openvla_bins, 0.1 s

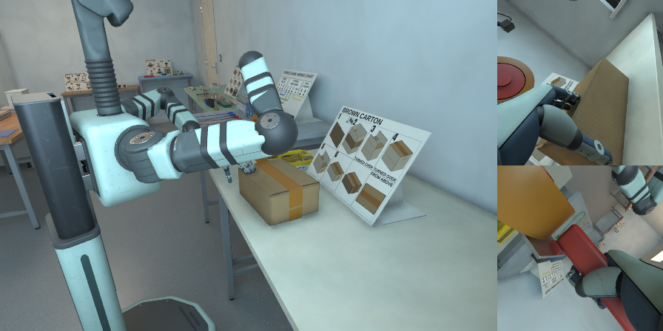R 71 -253 994, 70 -10 70, -71 2 71, 0, tips 31 51 87, 16 27 65, 5 26 64, -7 23 61. L -31 36 1014, 48 88 7, -71 34 62, 81, tips 13 10 103, 18 -89 104, 4 -91 105, -11 -90 102. Base. Camera 1282, -5 -92 -38

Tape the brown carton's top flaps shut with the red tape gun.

122 124 142 114 131 122 0 128 128 128 128 128 128 128 128 128 128 128 128 128 128 128 128 128 128 255 128 128 128 128 128 128 128 128 128 128 128 128 128 128 128
